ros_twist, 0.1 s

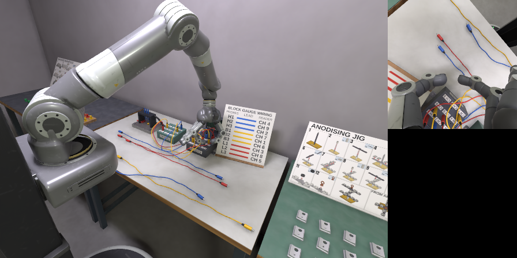R 590 -131 144, -27 -23 -93, -76 65 5, 22, tips 0 -24 158, 30 125 157, 0 22 160, -30 124 158. Camera -100 -551 667, 70 52 -49, 61 -79 4

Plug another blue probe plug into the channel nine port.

twist: {linear: {x: -0.064, y: -0.125, z: -0.045}, angular: {x: -0.07, y: 0.12, z: 1.30}}
gripper: {position: 0.022}
thumb: {thumb_x: 0.000, thumb_y: 0.000, thumb_z: 0.000}
index: {index_x: 0.000, index_y: 0.000, index_z: 0.000}
middle: {middle_x: 0.000, middle_y: 0.000, middle_z: 0.000}
ring: {ring_x: 0.000, ring_y: 0.000, ring_z: 0.000}
